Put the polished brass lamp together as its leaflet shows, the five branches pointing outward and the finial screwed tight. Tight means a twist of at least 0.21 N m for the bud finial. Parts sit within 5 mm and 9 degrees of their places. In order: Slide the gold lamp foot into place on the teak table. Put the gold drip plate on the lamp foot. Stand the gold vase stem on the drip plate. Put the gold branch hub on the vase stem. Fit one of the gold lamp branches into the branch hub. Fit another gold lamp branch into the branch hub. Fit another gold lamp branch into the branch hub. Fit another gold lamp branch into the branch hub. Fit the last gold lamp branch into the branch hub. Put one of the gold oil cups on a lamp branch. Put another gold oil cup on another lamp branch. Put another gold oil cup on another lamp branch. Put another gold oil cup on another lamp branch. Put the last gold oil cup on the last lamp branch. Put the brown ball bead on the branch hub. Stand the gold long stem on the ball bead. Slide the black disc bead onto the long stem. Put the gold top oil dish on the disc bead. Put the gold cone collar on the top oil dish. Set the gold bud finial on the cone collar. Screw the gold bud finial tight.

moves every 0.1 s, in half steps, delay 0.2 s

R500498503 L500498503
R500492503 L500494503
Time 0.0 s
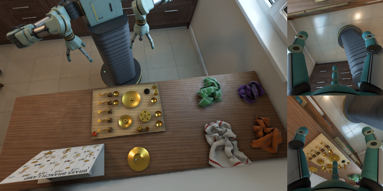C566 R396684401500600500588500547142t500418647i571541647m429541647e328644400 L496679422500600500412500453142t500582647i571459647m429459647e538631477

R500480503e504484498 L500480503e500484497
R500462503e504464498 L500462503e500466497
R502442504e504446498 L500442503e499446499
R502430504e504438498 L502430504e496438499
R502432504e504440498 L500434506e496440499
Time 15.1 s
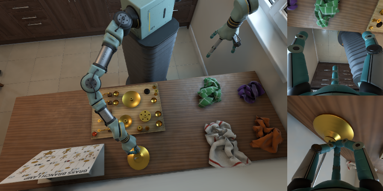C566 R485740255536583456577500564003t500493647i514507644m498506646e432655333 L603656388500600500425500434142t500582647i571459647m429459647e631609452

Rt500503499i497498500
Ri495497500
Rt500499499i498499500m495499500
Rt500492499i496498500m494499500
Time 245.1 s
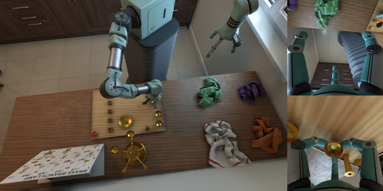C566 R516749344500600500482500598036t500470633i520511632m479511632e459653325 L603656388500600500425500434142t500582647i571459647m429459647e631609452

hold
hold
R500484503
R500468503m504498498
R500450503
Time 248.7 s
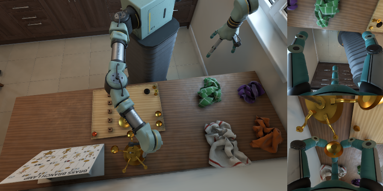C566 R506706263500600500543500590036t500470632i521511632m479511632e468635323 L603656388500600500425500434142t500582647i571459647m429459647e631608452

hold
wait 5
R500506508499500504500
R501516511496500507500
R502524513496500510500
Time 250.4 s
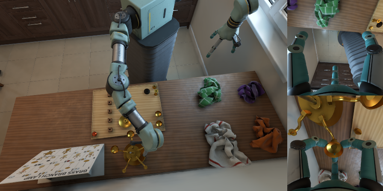C566 R506714265495600498543503590036t500470632i521511632m479511632e470639323 L602656388500600500425500434142t500582647i571459647m429459647e631608452

hold
hold
hold
hold
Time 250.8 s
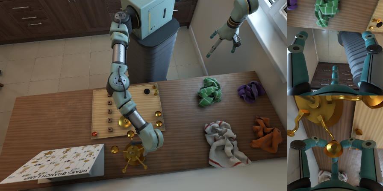C566 R506716265496600498543504590036t500470632i521511632m479511632e470639323 L602656388500600500425500434142t500582647i571459647m429459647e631608452

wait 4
R496496510m503496498
R492496517
R484496526
R479496532
R475496537t500504498m504497498
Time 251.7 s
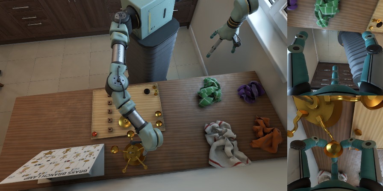C566 R505716266495600498543504590035t500470632i520511632m478510632e467639323 L603656388500600500425500434142t500582647i571459647m429459647e631608452

R472494537
R469496534
R468496533m504498498e463488505 Le498502496
R466496529
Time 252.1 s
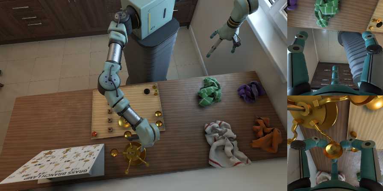C566 R501716271496600498543504590034t500471631i519511632m478510632e458637324 L602656388500600500425500434142t500582647i571459647m429459647e631608452

R465494527t500502499
R462496525
R463496523
R461496522t500503500i497497499m505499499
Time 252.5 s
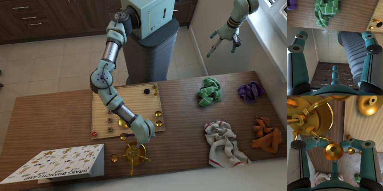C566 R495716275496600498543504590030t500473630i518510632m481509631e450635325 L602656388500600500425500434142t500582647i571459647m429459647e631608452

R460496518t500502501i498498500m504499500
R460496515t500502501
R457496512m503498499
R457496509m503497498
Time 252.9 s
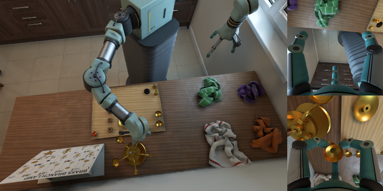C566 R489716278496600498543504590028t500474632i517509632m482510632e444635327 L602656388500600500425500434142t500582647i571459647m429459647e631608452

R456496506i499500500
R459496503t500504499i497499500m504496498
R459496501t500503499i498500500m503497499
R465496500i496499499
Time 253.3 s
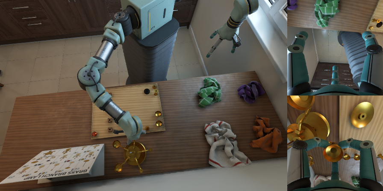C566 R482716278496600498543504590025t500475632i516508632m484509631e438635329 L602656388500600500425500434142t500582647i571459647m429459647e631608452

R472496499m502500501
R483496501i497499499
Rt500501500i498499499m502499500
hold
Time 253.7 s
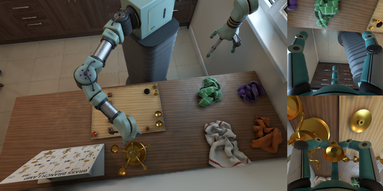C566 R477716278496600498543504590020t500477631i513508632m486508631e435635330 L602656388500600500425500434142t500582647i571459647m429459647e631608452

R499496504499500501500t500502500i498499499m503499499
Rm503499499
hold
Rt500501500i498499499
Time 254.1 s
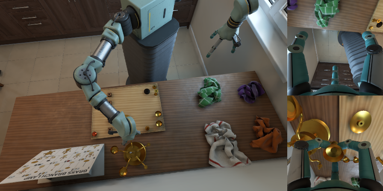C566 R477716278495600498543504590018t500478631i512507631m487508631e435635330 L603656388500600500425500434142t500582647i571459647m429459647e631608452

Rt500500501i500500501m500500501
Rt500495503i508504504m493504504
R500496503t500487506i517509506m484509506
Rt500486506i519511506m482510506
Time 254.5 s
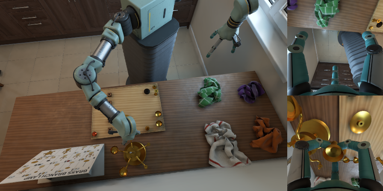C566 R477716278495600498543504590020t500478633i513508633m486508633e435635330 L602656388500600500425500434142t500582647i571459647m429459647e631608452

hold
hold
R500490503
R500480503t500498500
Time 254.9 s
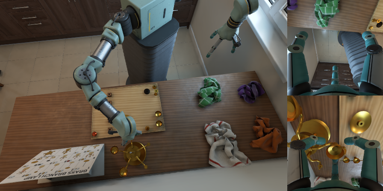C566 R477716278495600498543504590056t500464639i531518638m469518638e435635330 L602656388500600500425500434142t500582647i571459647m429459647e631608452

R500464503t500499500
R502452504
R511442512500502500500
R528438528501504499500
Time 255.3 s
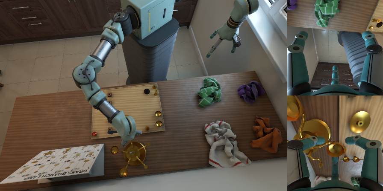C566 R477712278495600498543504590058t500463639i532519638m468518639e434634330 L602656388500600500425500434142t500582647i571459647m429459647e631608452

R552442550501506499500
R579454571501508499500
R598470586500510497500
R608488595500512497500
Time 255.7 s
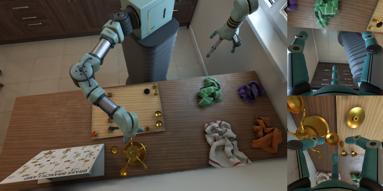C566 R483703283496600498546504589058t500463639i532519638m468518639e434630331 L602656388500600500425500434142t500582647i571459647m429459647e631608452

R610508597501514496500e549498482
R607528597503514497500
R602550593503514497500
R596568587503514497500
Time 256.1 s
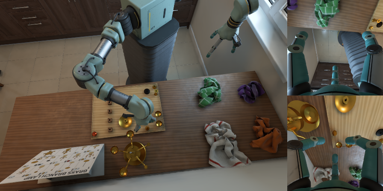C566 R501704298497600498552503585058t500463639i532519638m468518639e440630328 L603656388500600500425500434142t500582647i571459647m429459647e631608452

R589582581501512496500
R580590572501512496500
R567598563501510496500
R552602550
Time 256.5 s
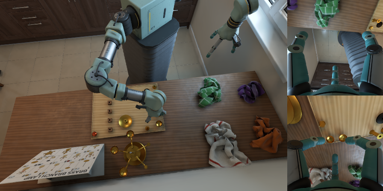C566 R516716311498600499558501581058t500463639i532519638m468518639e451636325 L603656388500600500425500434142t500582647i571459647m429459647e631608452

R536600535500506497500
R522592523e542550498
R512576514e533540500
R506556508e523534502
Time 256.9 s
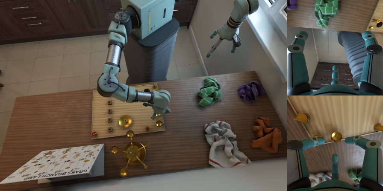C566 R523733317499600500561500579058t500463639i532519638m468518639e459645324 L603656388500600500425500434142t500582647i571459647m429459647e631608452

R502534504e514526502
R500516503e510514501
hold
hold
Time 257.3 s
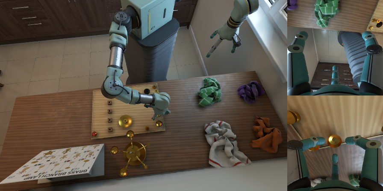C566 R524740318500600500561500579058t500463639i532519638m468518639e461649324 L602656388500600500425500434142t500582647i571459647m429459647e631608452

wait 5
R499496501
hold
hold
R497508500
R497518500
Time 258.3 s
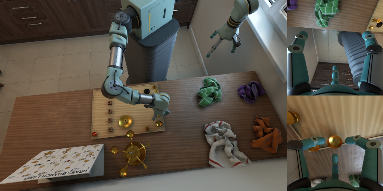C566 R524741318500600500561500579058t500463639i532519638m468518639e461649324 L602656388500600500425500434142t500582647i571459647m429459647e631608452

R496530502
R499536501
R499532501
R499526501
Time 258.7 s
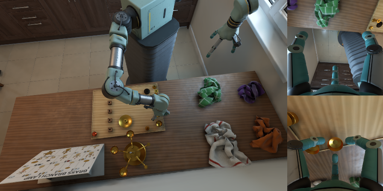C566 R523745318500600500561500579058t500463639i532519638m468518639e462652325 L602656388500600500425500434142t500582647i571459647m429459647e631608452

R500514503
R500506503
hold
hold
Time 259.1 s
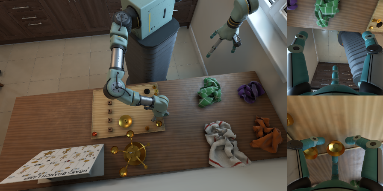C566 R523749317500600500561500579058t500463639i532519638m468518639e463654325 L602656388500600500425500434142t500582647i571459647m429459647e631608452

hold
Rt500504496i495497494m504498494
Rt500505494
Rm504498496
Ri496498498m504498498
Rt500501499i495497499m504498499
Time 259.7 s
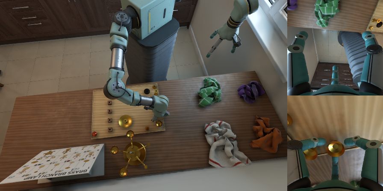C566 R523749318500600500561500579049t500467634i528516633m472516633e463654325 L602656388500600500425500434142t500582647i571459647m429459647e631608452

Rt500502500i496497500m505497500
Rt500503500i496498500m504497500
Rt500503500i496498500m504497500
Rt500503500i496498500m502499500
